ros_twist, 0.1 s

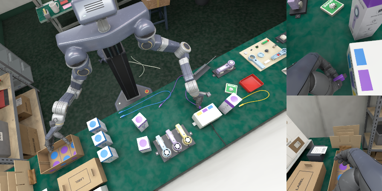R 427 -518 247, 71 -2 -71, -3 -100 0, 93, tips 15 -7 124, 21 101 125, 3 100 125, -13 101 122, -27 98 106. L 499 404 41, 48 -23 -84, 35 -83 43, 0, tips 19 -37 124, 18 -55 126, 4 -40 110, -10 -42 56, -22 -41 51. Base. Camera 766 -14 1111, -44 7 -90, 39 91 -12

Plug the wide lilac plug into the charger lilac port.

right_twist: {linear: {x: 0.000, y: 0.000, z: 0.000}, angular: {x: 0.00, y: 0.00, z: 0.00}}
right_gripper: {position: 0.093}
right_thumb: {thumb_x: 0.000, thumb_y: 0.000, thumb_z: 0.000}
right_index: {index_x: 0.000, index_y: 0.000, index_z: 0.000}
right_middle: {middle_x: 0.000, middle_y: 0.000, middle_z: 0.000}
right_ring: {ring_x: 0.000, ring_y: 0.000, ring_z: 0.000}
right_little: {little_x: 0.000, little_y: 0.000, little_z: 0.000}
left_twist: {linear: {x: -0.007, y: 0.005, z: 0.003}, angular: {x: -0.60, y: -0.24, z: -0.29}}
left_gripper: {position: 0.000}
left_thumb: {thumb_x: 0.000, thumb_y: 0.000, thumb_z: 0.000}
left_index: {index_x: 0.000, index_y: 0.000, index_z: 0.000}
left_middle: {middle_x: 0.000, middle_y: 0.000, middle_z: 0.000}
left_ring: {ring_x: 0.000, ring_y: 0.000, ring_z: 0.000}
left_little: {little_x: 0.000, little_y: 0.000, little_z: 0.000}
cmd_vel: {linear: {x: 0.000, y: 0.000}, angular: {z: 0.00}}
